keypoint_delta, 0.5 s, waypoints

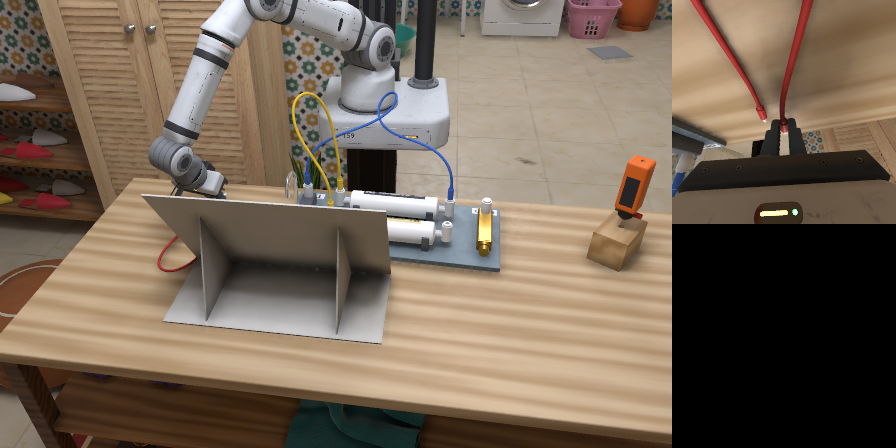R -307 755 1167, 21 82 54, -92 -1 38, 11. Base. Camera 1597, -2 58 81, 100 3 0

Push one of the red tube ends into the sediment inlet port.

R582303474438528470457524458 B500500500
